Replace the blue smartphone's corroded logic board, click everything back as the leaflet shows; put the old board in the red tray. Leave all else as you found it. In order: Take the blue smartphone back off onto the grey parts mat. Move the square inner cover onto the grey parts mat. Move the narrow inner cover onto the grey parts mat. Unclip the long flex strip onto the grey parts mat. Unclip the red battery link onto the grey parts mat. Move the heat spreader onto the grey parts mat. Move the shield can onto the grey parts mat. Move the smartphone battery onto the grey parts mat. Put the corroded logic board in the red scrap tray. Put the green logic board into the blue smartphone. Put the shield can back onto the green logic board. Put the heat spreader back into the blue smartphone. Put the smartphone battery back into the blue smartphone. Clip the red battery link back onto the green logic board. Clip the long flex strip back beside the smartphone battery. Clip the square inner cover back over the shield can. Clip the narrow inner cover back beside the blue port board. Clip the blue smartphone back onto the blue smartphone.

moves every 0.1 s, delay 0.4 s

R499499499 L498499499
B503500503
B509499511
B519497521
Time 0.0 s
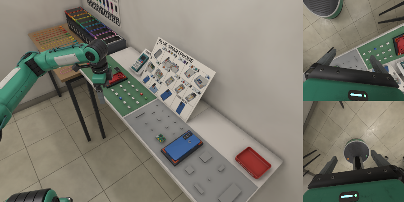C546 R449653276500600500500500400110e458637192 L449658416500600500500500600110e366638440

B528496532
B537496542
B545496551
L499499500 B552495559
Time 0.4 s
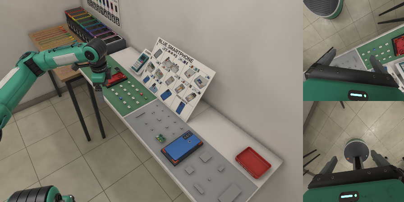C546 R451653278500600500502500400110e461637194 L448657418501600500498500600110e366638441

B557495565
B561495569
B563495571
B563495572
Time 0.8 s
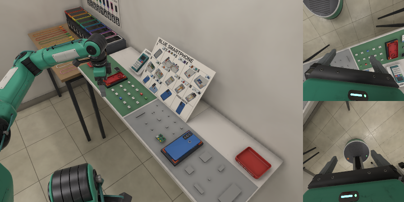C546 R467653290500600500515500401110e484637206 L446658428500600500485500599110e361637441

B562496571
B560496568
B556495564
B550495557
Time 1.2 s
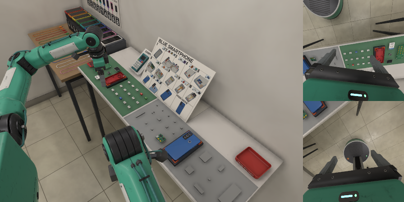C546 R487653313500600500535500406110e520637234 L440658445500600500466500594110e354638440

R499499497 B543496549
B535497540
B526497531
B517498519
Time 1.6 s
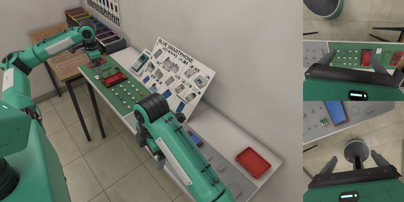C546 R502653340500600499552500415110e550637269 L430658459500600500448500586110e347638438

B507499508
hold
hold
hold
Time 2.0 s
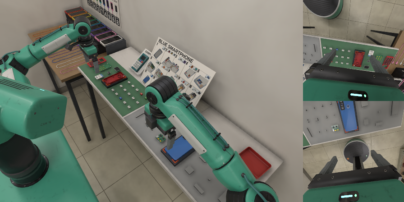C546 R508653355500600499561499421110e565637292 L423658466500600500440500580110e343639436

hold
hold
hold
hold
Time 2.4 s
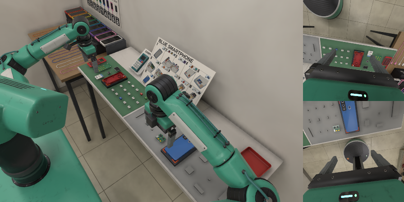C546 R508653356500600500561500421110e567637295 L422657466500600500439500579110e342638435

R503504500500500500473e503495494 L503501495500502500460
R508511504e505488490 L508504491500506500460
R516521508 L516508485500511500460
R522530512 L523512479500516500460
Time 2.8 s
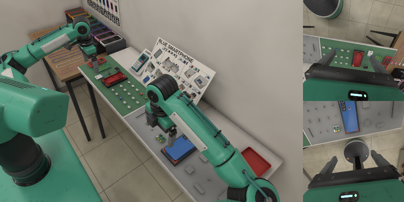C546 R508653356500600499561500421110e567637295 L423658467500600500439500579110e342638435

R526535514 L526513477500518500460
R527536515501500500500 L527515476500518499471
R526535514 L527515476500518499500
R525535515 L527514477500519499500
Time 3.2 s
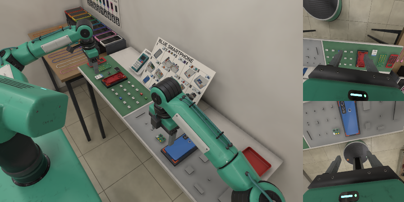C546 R513659359500600499561499421083e568635292 L428661463500600500448500586057e342632435

R526535515e506466489 L527514477500519499500
R526536515 L527514476500519499500
R528532514501500499500 L527514476500518499500
R523535513 L528514476500518499500
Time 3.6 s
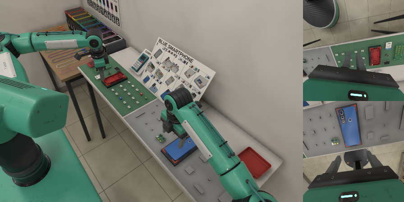C546 R524674366500600499561500421083e569644288 L439667454499600500473500596018e347612436

R519525510 L528514477499519500500
R511516506 L528514476499519499500
R505506502 L527514476500519499500
L527514476500518499500
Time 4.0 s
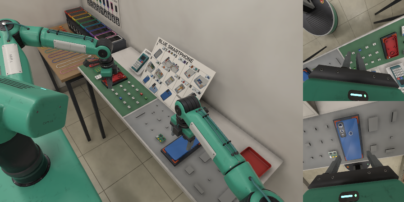C546 R534690372500600499562499421083e570639286 L451674444500600501499499600018e358600438

L528514476500518499500
L528514477500519499500
L528514477500519499500
R499499499 L527514477500518499500
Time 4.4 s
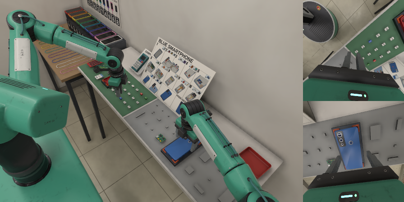C546 R539696375500600499562500421083e570643287 L462680435499600500526500597018e374593441

L527514477500518500500
L527514477500519500500
L528513476500519499500
L526512478500517499500
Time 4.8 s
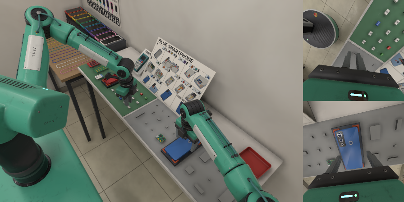C546 R539696375500600500562500421083e570643287 L474687426500600500550500586018e391589442

L520510483500513499500
L512507489500509500500
L505503494
hold
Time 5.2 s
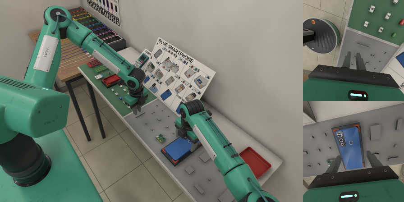C546 R539696375500600500562500421083e570643287 L486693417500600500572500570018e409589442

hold
hold
hold
hold
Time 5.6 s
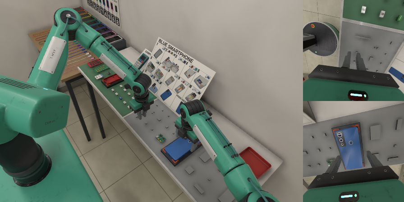C546 R539696375500600500562500421083e570643287 L490696413499600500579500562018e418590441

hold
R499499498 L499498499
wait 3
R500499499
hold
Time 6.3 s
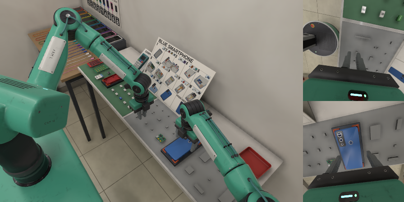C546 R539696375500600500562500421083e570643287 L490696413500600500579500562018e418590441

hold
R497508503
R495517507500500501500
R495518506
R498511502
R499506499
R500503498
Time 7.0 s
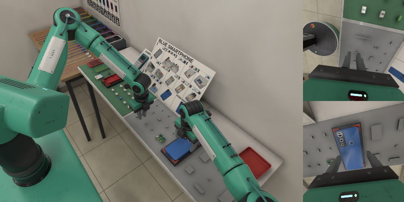C546 R538698376500600500562500421083e569643287 L490695413500600500579500562018e417590441

R500502499
hold
hold
R499499499500500500488
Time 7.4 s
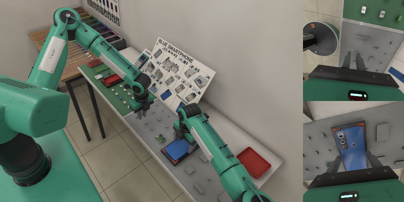C546 R537703377499600499562500421083e568647289 L490695413500600500579500562018e417590441

hold
hold
hold
R500499499500499500494
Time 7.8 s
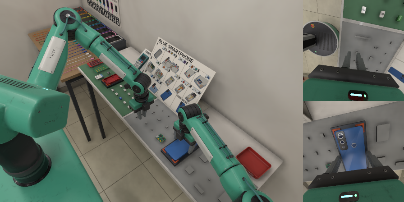C546 R537704377499600500562500421083e568647289 L490695413500600500579500562018e417590441

R500499499500498500500
R500498499500496500500
R500497499
R499496499e501495499
R499497499
hold
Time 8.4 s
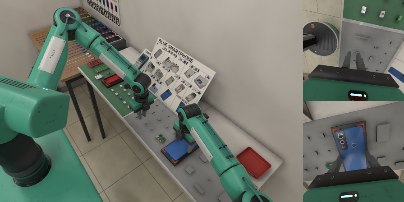C546 R537704377499600499563500422075e568647289 L490695413500600500579500562018e417590441

hold
R500495498
R500491498
R503492494
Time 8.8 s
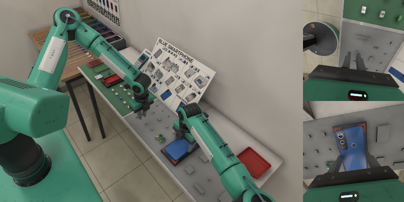C546 R537703377499600499565500424075e569645289 L490695413500600500579500562018e417590441

R507495489
R516497479
R523497470
R526497465501501500500
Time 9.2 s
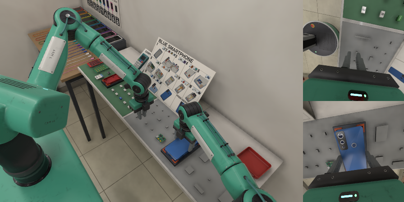C546 R537701377499600499565500424075e569645289 L490695413500600500579500562018e417590441

R525497465500501500500
R525499465e507495463
R525500466
R526499466500501500500
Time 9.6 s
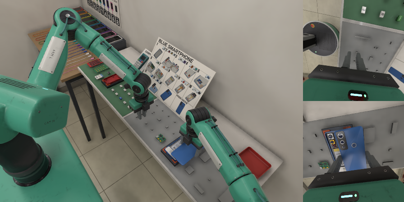C546 R545700368499600500565500424075e572644280 L490696413500600500579500562018e417590441

R526499466
R526499466
R525499466
R525501466500501500500
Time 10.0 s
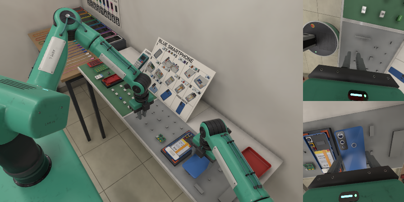C546 R556699354499600500564500423075e575643264 L490695413500600500578500562018e417590441

R525503466e497497467
R526509466499501500500
R524513468499501499500
R518515475
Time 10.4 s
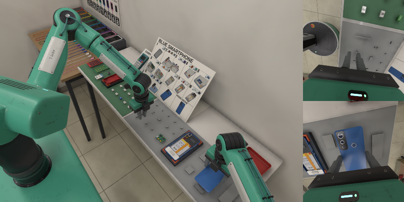C546 R567699340499600500564501423075e575643249 L490695413500600500579500562018e417590441

R511514484
R505511493
R501507498
R499504500
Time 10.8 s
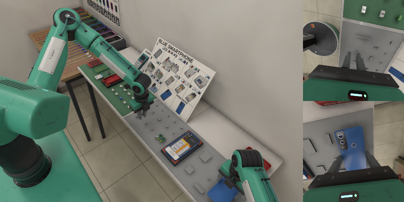C546 R577704327499600499562500422075e573643235 L490695413500600500579500562018e417590441

R499502500500500500514
R499500499500500500508
hold
hold
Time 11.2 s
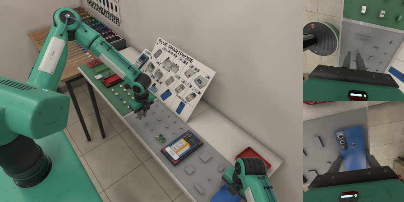C546 R580708324499600499562500422075e572645231 L490695413500600500578500562018e417590441

R499499500
hold
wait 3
R499499500
hold
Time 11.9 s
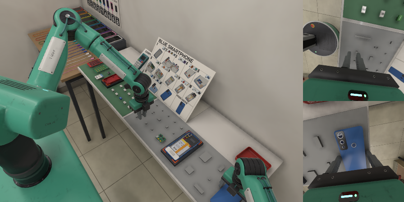C546 R580709324499600499562500422083e572645231 L490695413500600500579500562018e417590441

hold
R498499500
hold
R499498500
R499494500
R499490500
R497487504
R494485511501500500460
R488484522501500500460
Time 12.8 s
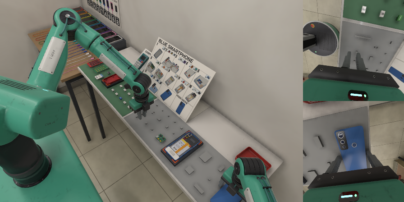C546 R579709324499600499562500422083e572645232 L490695413500600500579500562018e417590441

R483484532500500500460e506495532
R480488537499500500471e506495539 Le500504503
R480493537e504499540
R480498536500500500500e502503540
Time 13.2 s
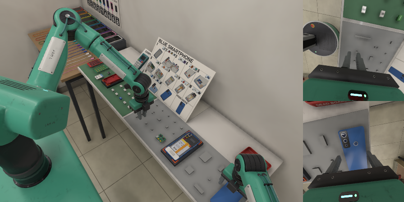C546 R579704326499600500562500422083e573644233 L490695413500600500579500562018e417590441

R481498536e501501539
R481499536
R481498536
R481498537
